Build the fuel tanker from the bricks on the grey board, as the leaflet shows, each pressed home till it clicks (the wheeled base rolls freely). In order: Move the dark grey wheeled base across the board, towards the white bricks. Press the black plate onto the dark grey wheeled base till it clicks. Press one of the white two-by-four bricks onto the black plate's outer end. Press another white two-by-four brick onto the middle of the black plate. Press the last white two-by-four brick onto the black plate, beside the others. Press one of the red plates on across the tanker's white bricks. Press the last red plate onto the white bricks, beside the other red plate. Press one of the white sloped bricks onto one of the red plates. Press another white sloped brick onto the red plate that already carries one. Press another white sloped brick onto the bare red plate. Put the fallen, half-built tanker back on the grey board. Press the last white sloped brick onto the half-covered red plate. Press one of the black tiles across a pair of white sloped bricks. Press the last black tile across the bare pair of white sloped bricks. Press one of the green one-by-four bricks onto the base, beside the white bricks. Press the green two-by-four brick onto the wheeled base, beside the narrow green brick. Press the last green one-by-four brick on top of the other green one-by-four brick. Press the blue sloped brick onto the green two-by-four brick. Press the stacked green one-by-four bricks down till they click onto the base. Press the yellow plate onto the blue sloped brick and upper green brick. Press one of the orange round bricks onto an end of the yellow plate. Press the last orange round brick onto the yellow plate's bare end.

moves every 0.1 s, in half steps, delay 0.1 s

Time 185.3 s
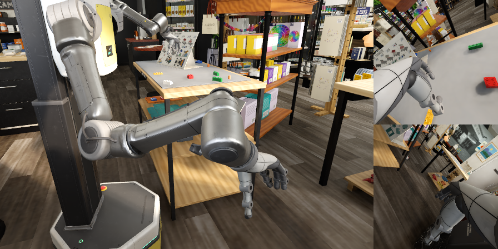C522 R539597363517598495576490564104t509490633i525610635m506613635r488613631e444568393 L482544659500600500440500420033t514483624i516416625m507453580r489456571e384462653

R384568422507546516500e447528519
R399554440507538514500e457520516
R420542458505528512500e467516512
R445528473502518508500e479510509
R471512484500510504500
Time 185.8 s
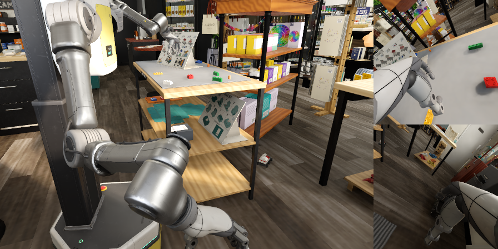C522 R510614344502600500596498529104t509490633i525610635m506613635r488613631e430575398 L482544659500600500440500420033t514483624i516416625m507453580r489456571e384462653

hold
hold
hold
hold
hold
